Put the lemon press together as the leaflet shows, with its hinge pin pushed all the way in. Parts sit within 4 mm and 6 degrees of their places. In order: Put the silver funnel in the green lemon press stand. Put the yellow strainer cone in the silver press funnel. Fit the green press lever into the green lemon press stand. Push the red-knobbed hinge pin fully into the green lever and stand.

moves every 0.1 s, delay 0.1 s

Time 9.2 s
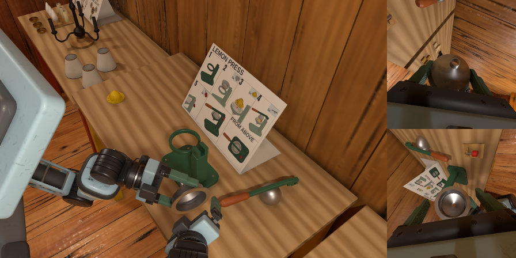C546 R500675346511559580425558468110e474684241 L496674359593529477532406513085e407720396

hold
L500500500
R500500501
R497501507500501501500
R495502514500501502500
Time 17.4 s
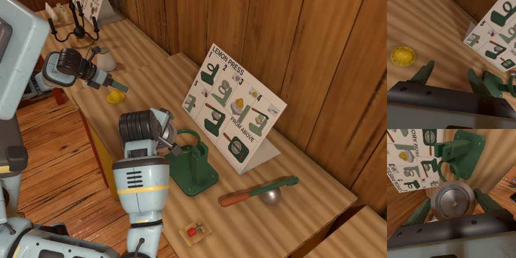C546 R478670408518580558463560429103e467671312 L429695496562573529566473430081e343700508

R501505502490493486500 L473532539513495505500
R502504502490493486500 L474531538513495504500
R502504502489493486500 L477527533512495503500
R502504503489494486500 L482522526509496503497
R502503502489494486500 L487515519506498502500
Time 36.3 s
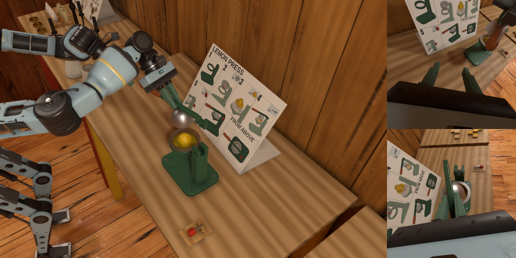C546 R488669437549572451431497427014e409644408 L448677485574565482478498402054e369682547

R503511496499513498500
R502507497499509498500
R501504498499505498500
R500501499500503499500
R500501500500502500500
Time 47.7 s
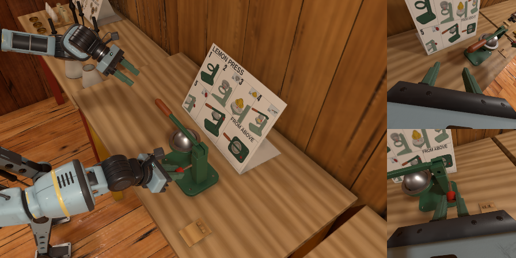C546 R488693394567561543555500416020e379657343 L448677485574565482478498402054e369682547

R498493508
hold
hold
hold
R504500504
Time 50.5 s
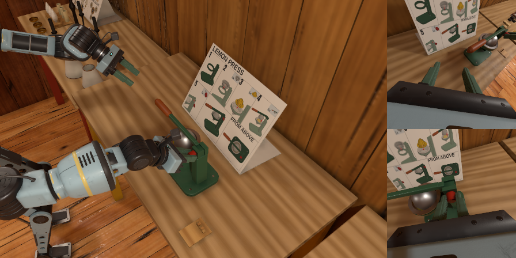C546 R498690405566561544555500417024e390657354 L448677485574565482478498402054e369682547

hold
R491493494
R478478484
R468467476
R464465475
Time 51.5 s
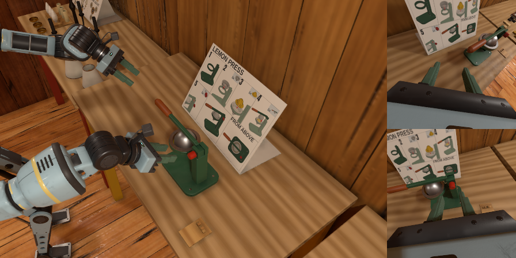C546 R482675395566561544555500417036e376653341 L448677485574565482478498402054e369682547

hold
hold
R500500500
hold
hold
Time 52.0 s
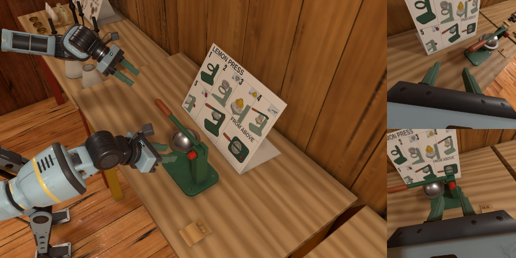C546 R482675395566561544555500417036e376653341 L448677485574565482478498402054e369682547

hold
hold
hold
hold
hold
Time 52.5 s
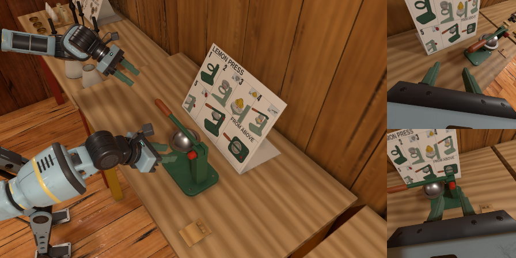C546 R482675395566561544555500417036e376653341 L448677485574565482478498402054e369682547

done
